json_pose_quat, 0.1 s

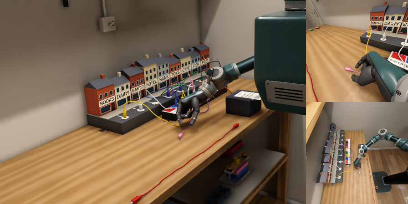R 500 -156 42, -28 63 -72, 92 40 -1, 12, tips 15 28 124, 15 66 125, 6 43 75, -10 40 66, -22 39 60. Base. Camera -221 846 550, 62 -71 -32, -77 -64 -8
{"arm": {"position": [0.500, -0.156, 0.042], "rotation": [0.313, -0.511, -0.775, -0.201], "gripper": 0.012, "thumb": [0.015, 0.028, 0.124], "index": [0.015, 0.066, 0.125], "middle": [0.006, 0.043, 0.075], "ring": [-0.010, 0.040, 0.066], "little": [-0.022, 0.039, 0.060]}, "base": [0.000, 0.000, 0.000]}

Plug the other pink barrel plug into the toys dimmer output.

{"arm": {"position": [0.499, -0.155, 0.038], "rotation": [0.324, -0.499, -0.776, -0.210], "index": [0.015, 0.067, 0.125], "ring": [-0.010, 0.040, 0.067], "little": [-0.021, 0.039, 0.060]}}
